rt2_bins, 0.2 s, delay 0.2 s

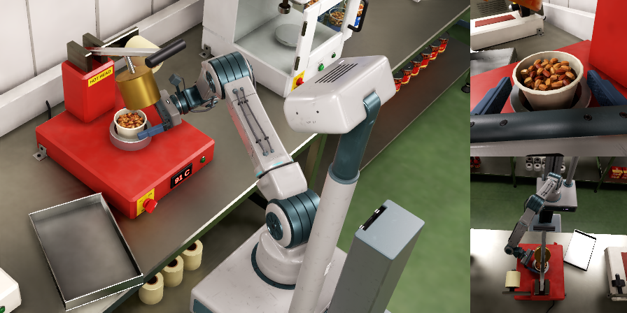R 665 -91 139, 40 89 -23, 91 -42 -1, 106. Camera -398 957 1500, 40 -59 -70, -76 -64 10

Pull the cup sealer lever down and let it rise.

0 114 107 140 124 118 130 10
